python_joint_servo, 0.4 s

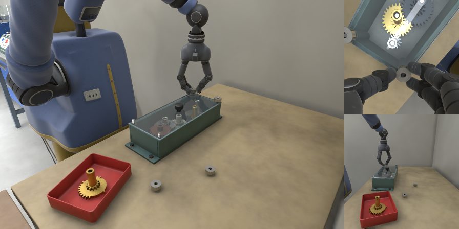R joints 145 2 -105 113 -52 45 -3, 480 209 925, 0 0 -100, -85 -53 0, 17, tips 0 -20 177, 15 19 178, -15 19 178. Torso joints 354. Base. Camera 1000 -501 1283, -58 65 -48, 74 67 0
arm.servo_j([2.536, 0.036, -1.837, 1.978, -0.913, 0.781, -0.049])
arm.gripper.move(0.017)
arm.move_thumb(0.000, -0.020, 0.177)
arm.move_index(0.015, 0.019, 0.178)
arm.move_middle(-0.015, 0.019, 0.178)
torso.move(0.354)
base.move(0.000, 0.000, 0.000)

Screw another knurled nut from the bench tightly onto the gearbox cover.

arm.servo_j([2.465, 0.047, -1.760, 1.970, -1.042, 0.757, 0.726])
arm.gripper.move(0.002)
arm.move_thumb(0.000, -0.008, 0.173)
arm.move_index(0.015, 0.010, 0.175)
arm.move_middle(-0.015, 0.011, 0.176)
